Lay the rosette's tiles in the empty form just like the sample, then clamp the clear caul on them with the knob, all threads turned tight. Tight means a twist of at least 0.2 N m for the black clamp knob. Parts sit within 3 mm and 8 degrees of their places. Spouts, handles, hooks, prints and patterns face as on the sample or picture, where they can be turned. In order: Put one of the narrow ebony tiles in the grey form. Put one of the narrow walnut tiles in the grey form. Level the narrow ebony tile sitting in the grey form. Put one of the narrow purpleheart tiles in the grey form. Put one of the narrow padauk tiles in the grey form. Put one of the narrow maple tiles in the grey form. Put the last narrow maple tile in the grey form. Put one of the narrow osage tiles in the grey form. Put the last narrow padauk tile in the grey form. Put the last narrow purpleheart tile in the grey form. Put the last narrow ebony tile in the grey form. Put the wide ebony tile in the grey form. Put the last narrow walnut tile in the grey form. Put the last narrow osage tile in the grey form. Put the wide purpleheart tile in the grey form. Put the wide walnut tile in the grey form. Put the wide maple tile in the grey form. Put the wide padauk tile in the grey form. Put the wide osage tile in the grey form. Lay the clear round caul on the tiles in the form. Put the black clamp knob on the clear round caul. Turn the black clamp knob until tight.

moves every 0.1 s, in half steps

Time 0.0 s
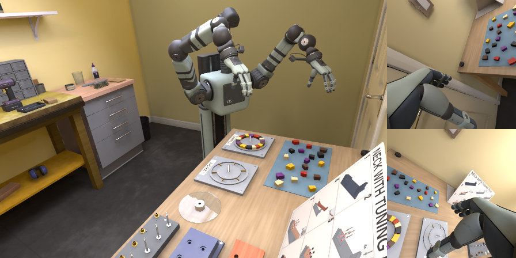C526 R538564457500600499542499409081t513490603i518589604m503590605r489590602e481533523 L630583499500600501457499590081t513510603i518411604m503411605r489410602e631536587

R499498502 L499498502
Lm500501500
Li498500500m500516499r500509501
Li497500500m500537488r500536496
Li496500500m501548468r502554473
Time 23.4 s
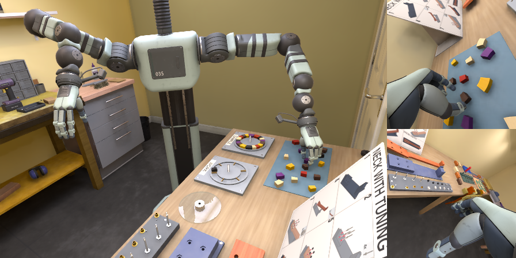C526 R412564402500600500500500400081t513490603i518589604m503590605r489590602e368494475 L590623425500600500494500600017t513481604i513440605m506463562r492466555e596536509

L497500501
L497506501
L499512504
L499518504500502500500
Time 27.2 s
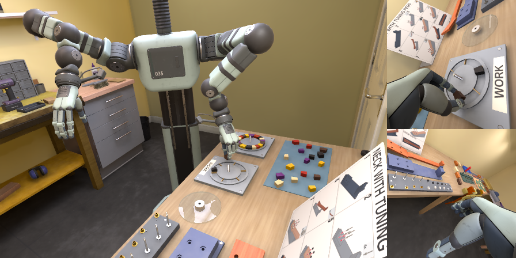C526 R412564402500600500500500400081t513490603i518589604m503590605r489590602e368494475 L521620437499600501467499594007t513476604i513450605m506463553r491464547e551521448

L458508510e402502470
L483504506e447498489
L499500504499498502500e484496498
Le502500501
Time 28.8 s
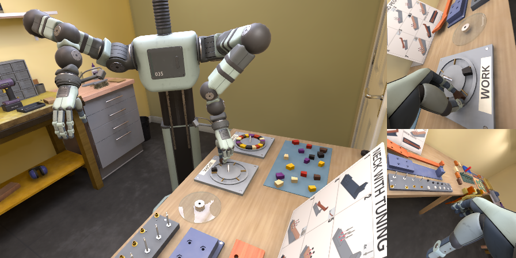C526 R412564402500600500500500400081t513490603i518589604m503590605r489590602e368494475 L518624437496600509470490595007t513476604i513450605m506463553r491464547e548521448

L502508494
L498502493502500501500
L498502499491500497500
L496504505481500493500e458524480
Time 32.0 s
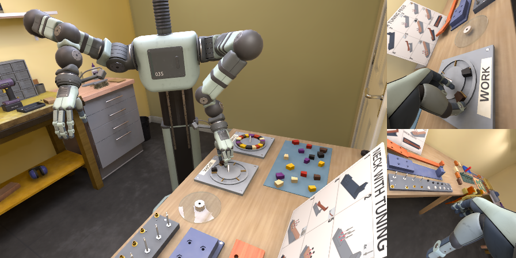C526 R412564402500600500500500400081t513490603i518589604m503590605r489590602e368494475 L518624436500600500468500595019t513481605i513436605m505463562r492466555e542525445

L492472497498474499500i500504500r500500501e424464491
L486476493497450497500i500504500e375460492
L480480486493432495500i500504500e349460504
L477484481492420493500i500502500e369468516
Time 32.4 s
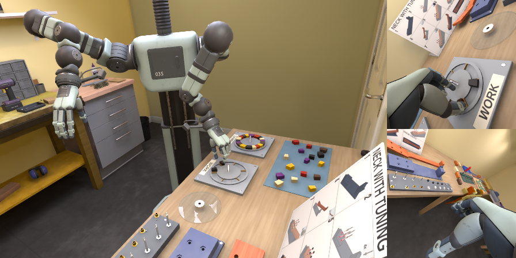C526 R412564402500600500500500400081t513490603i518589604m503590605r489590602e368494475 L515620433503600496436505576017t513481605i513440606m505464562r492466556e519517444

L478488479495412492500e399482520
L477494481496412492500
L479500482498420493500
L486506486500442496500
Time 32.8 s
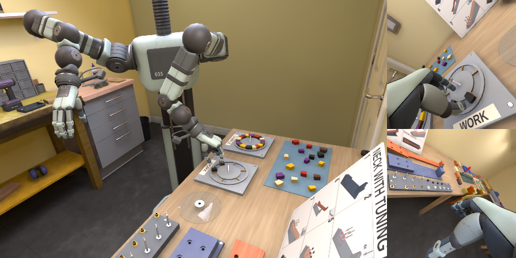C526 R412564402500600499500499400081t513490603i518589604m503590605r489590602e368494475 L510619429510599497404511526017t513481605i513440606m505464562r492466556e503517446

L490508492501464496500
L496504499501484498500
hold
hold
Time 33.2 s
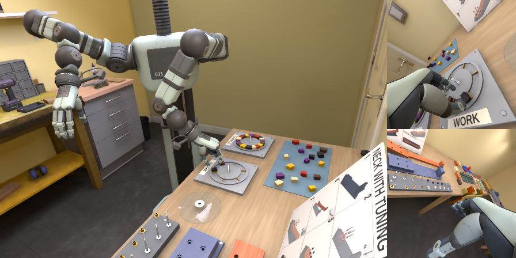C526 R412564402500600499500499400081t513490603i518589604m503590605r489590602e368494475 L509620428512599499402512515017t513481605i513440606m505464562r492466556e501520446

hold
hold
hold
L504500500
hold
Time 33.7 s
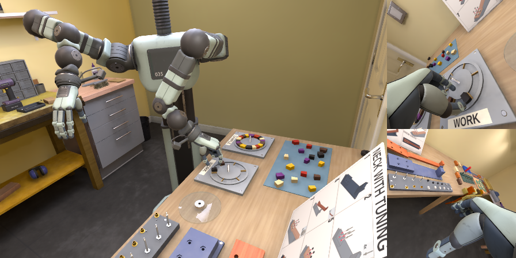C526 R412564402500600500500500400081t513490603i518589604m503590605r489590602e368494475 L509620428512599499402512516017t513481605i513440606m505464562r492466556e501520446

hold
L501506503498500499500
L502514501496500500500
L500520500
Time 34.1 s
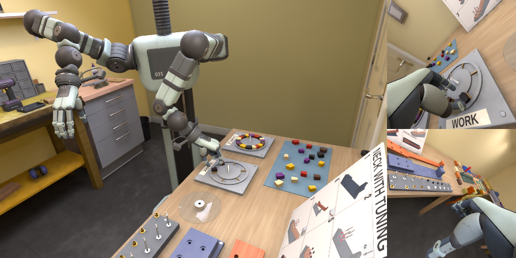C526 R412564402500600500500500400081t513490603i518589604m503590605r489590602e368494475 L509621427512599498402512516017t513481605i513440606m505464562r492466556e501521446

L501522503
L501518503
L501510503
hold
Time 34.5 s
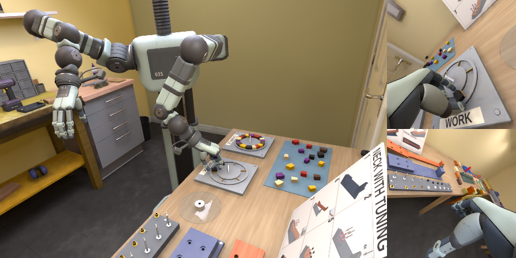C526 R412564402500600500500500400081t513490603i518589604m503590605r489590602e368494475 L509625427512599497402512515017t513481605i513440606m505464562r492466556e500525446

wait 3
Lt500498500i500502500
Lt500495500i500506500
Lt500495500
Lt500495500i500506500
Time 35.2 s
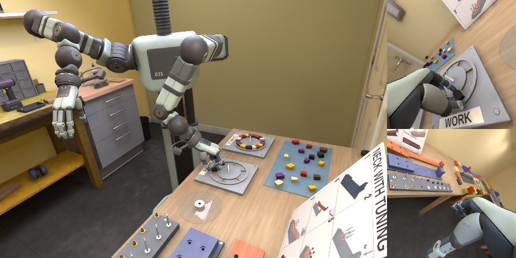C526 R412564402500600500500500400081t513490603i518589604m503590605r489590602e368494475 L509625427512599497402512515011t513478605i513444606m505464562r492466556e500525446

Lt499495500i500506500
Lt500495500i501506500
Lt500497499i500504499
Lt501491497i501509497m500500498r500500498
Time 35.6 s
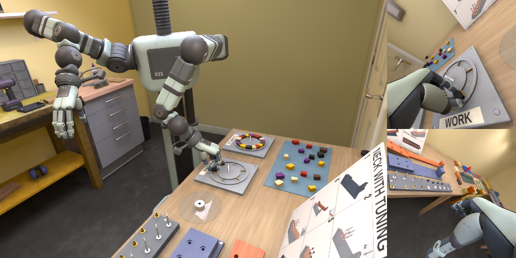C526 R412564402500600500500500400081t513490603i518589604m503590605r489590602e368494475 L509625427512599497402512515008t513476605i513447606m505464562r492466556e500525446

Lt501486495i502514494m500500497
Lt502485495r500500497
Lt502484495i503514495m500500497
L504496501m500500497r500500498
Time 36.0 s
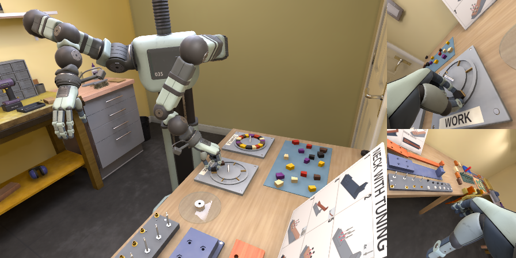C526 R412564402500600500500500400081t513490603i518589604m503590605r489590602e368494475 L509625427512599497402512515006t513475604i513449605m505463559r492466553e500525446

L504492501501500503500r500500498
L503488503503500516500i501514495m500500497r500500498
L505486504507502528500
L505488504508502531500m500500498r500500498
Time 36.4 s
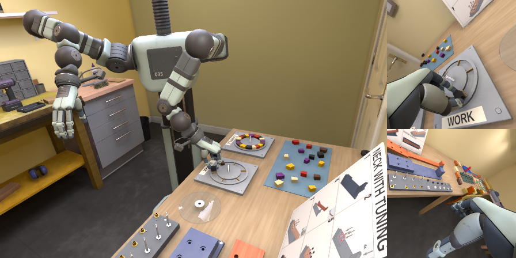C526 R412564402500600500500500400081t513490603i518589604m503590605r489590602e368494475 L509623428502600499401502516006t513474604i513448605m505463556r492466551e507520445

L502490505507502526500m500500498r500499498
L500494504505500517500
hold
Lm500499499r500499498
